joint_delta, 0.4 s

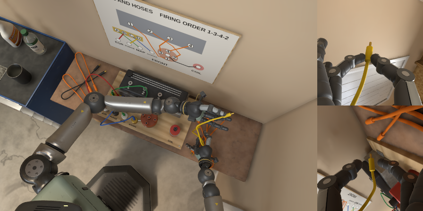R joints 87 58 -114 106 -1 -11 -64, 675 -156 107, 69 55 -46, -62 15 -77, 26, tips 0 -23 145, 23 99 132, 0 21 146, -23 103 129. L joints 80 17 -90 73 34 17 -86, 704 -154 452, 30 -81 50, -8 49 86, 6, tips 0 9 144, 23 -78 145, 0 -15 145, -23 -78 145. Torso joints 701. Base. Camera 373 -121 1309, 22 20 -96, 67 -74 0

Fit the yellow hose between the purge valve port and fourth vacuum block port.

R473487488507578455435499t500500500i500503497m500501500r500500500 L498499499499502501499494t500481490i500501500m500528486r500501500 T502 B500500500
